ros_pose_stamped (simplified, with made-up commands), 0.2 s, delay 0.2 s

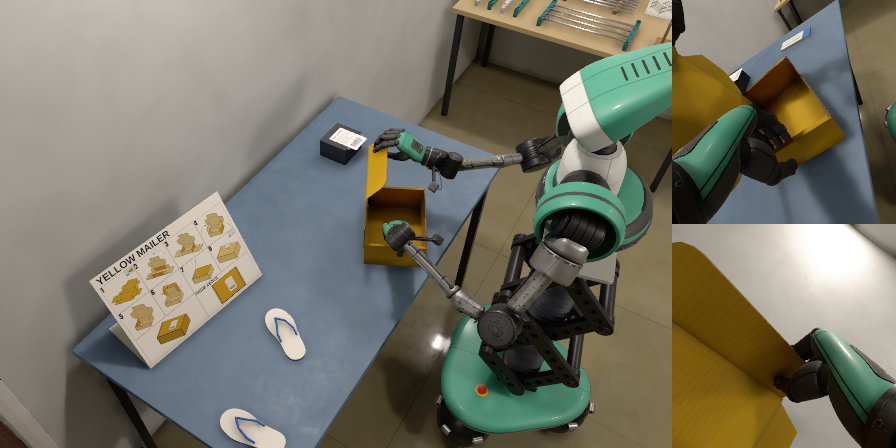R 583 -48 299, 91 1 -40, 40 12 91, 0, tips 15 37 124, 20 50 124, 4 52 124, -13 54 122, -28 61 110. L 443 126 103, 3 -8 -100, -29 95 -8, 26, tips 15 -27 124, 21 -67 125, 4 -67 125, -13 -68 122, -28 -70 109. Base. Camera 207 1252 1462, 24 -62 -74, -93 -37 0
right_pose: {position: {x: 0.5833, y: -0.0478, z: 0.2989}, orientation: {x: 0.552, y: 0.631, z: 0.366, w: 0.405}}
right_gripper: {position: 0.0000}
right_thumb: {thumb_x: 0.0146, thumb_y: 0.0374, thumb_z: 0.1240}
right_index: {index_x: 0.0204, index_y: 0.0501, index_z: 0.1237}
right_middle: {middle_x: 0.0044, middle_y: 0.0521, middle_z: 0.1244}
right_ring: {ring_x: -0.0130, ring_y: 0.0544, ring_z: 0.1224}
right_little: {little_x: -0.0277, little_y: 0.0611, little_z: 0.1096}
left_pose: {position: {x: 0.4425, y: 0.1258, z: 0.1032}, orientation: {x: -0.148, y: 0.988, z: -0.041, w: 0.010}}
left_gripper: {position: 0.0258}
left_thumb: {thumb_x: 0.0148, thumb_y: -0.0266, thumb_z: 0.1243}
left_index: {index_x: 0.0211, index_y: -0.0673, index_z: 0.1249}
left_middle: {middle_x: 0.0039, middle_y: -0.0675, middle_z: 0.1252}
left_ring: {ring_x: -0.0126, ring_y: -0.0678, ring_z: 0.1218}
left_little: {little_x: -0.0278, little_y: -0.0703, little_z: 0.1090}
base: {forward: 0.0000, left: 0.0000, turn_left: 0.000}

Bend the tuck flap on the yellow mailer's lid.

right_pose: {position: {x: 0.5794, y: -0.0491, z: 0.2921}, orientation: {x: 0.526, y: 0.570, z: 0.440, w: 0.452}}
right_gripper: {position: 0.0002}
right_thumb: {thumb_x: 0.0190, thumb_y: 0.0670, thumb_z: 0.1099}
right_index: {index_x: 0.0194, index_y: 0.0400, index_z: 0.1187}
right_middle: {middle_x: 0.0044, middle_y: 0.0461, middle_z: 0.1214}
right_ring: {ring_x: -0.0118, ring_y: 0.0476, ring_z: 0.1194}
right_little: {little_x: -0.0269, little_y: 0.0569, little_z: 0.1086}
left_pose: {position: {x: 0.4424, y: 0.1270, z: 0.0944}, orientation: {x: -0.149, y: 0.988, z: -0.033, w: 0.004}}
left_gripper: {position: 0.0302}
left_thumb: {thumb_x: 0.0149, thumb_y: -0.0261, thumb_z: 0.1247}
left_index: {index_x: 0.0212, index_y: -0.0676, index_z: 0.1254}
left_middle: {middle_x: 0.0038, middle_y: -0.0760, middle_z: 0.1288}
left_ring: {ring_x: -0.0126, ring_y: -0.0677, ring_z: 0.1218}
left_little: {little_x: -0.0279, little_y: -0.0705, little_z: 0.1090}
base: {forward: 0.0000, left: 0.0001, turn_left: 0.000}
